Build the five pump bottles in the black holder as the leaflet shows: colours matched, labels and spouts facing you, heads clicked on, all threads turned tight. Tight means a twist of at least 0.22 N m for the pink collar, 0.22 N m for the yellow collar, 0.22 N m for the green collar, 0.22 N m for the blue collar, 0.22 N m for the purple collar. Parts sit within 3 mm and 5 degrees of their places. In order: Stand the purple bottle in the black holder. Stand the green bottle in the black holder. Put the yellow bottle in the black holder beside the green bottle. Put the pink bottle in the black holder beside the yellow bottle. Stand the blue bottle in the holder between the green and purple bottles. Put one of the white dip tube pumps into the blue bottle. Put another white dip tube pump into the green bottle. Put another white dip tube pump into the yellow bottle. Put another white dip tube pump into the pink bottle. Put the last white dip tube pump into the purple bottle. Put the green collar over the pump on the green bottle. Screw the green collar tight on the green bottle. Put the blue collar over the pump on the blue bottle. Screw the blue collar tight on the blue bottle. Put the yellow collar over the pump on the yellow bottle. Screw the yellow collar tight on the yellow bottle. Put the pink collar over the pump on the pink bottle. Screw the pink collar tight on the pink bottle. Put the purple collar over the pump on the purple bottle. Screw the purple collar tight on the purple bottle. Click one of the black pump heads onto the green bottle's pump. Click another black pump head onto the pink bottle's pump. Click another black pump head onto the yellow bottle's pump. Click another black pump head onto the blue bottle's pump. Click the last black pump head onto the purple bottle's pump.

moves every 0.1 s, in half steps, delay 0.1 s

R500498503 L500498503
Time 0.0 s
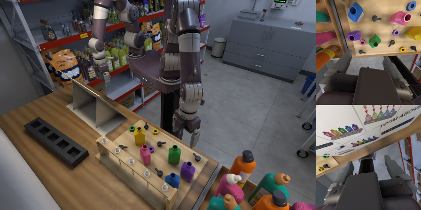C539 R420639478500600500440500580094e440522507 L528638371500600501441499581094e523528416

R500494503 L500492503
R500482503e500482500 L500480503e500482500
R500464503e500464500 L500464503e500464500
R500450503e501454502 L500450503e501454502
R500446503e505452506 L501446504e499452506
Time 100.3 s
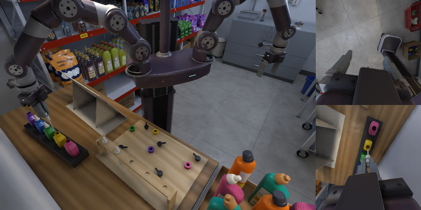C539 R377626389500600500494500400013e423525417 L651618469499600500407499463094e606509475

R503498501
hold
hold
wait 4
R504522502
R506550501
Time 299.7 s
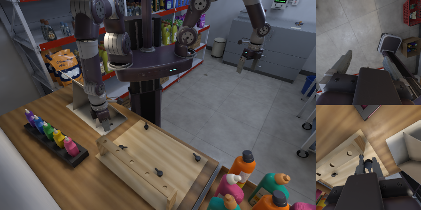C539 R436650395502600499449502586024e442527414 L627618479499600500407499463094e582508486

R362466511502478503500
R362468511502478503500
R363468513501478504500
R362468516501478504500
R362470516501478502500
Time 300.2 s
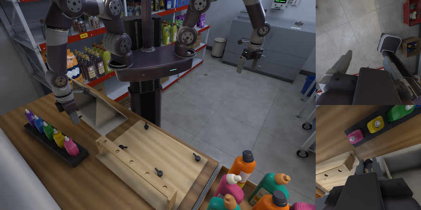C539 R401641397501600499433502574024e422523422 L627618479499600500407499463094e582508486

R362472516501478502500
R363474518502478503500
R375482517502478503500
R394496517499482503500
R427514512499488503500
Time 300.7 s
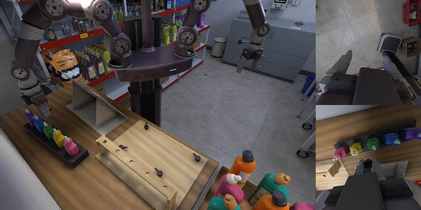C539 R367636401501600500420501559024e406526427 L627618479499600500407499463094e582508486

R461530506
R487530502
hold
R501502502500498500500
R501498502500498500500
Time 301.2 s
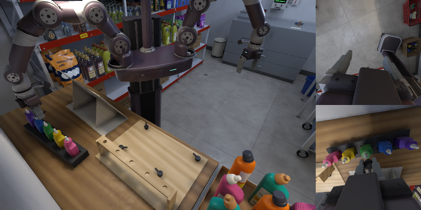C539 R359641402500600500417500556024e399533427 L627618479499600500407499463094e582508486

hold
R500500500
hold
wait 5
R503498501
hold
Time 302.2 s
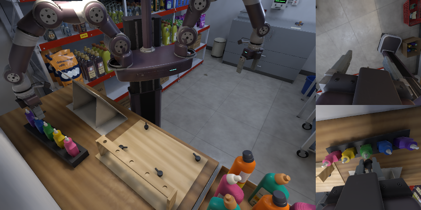C539 R359641402500600500417500556024e399533427 L627618479499600500407499463094e582508486

hold
hold
R506508498
R512516497
R512520497500498500500
R509516496
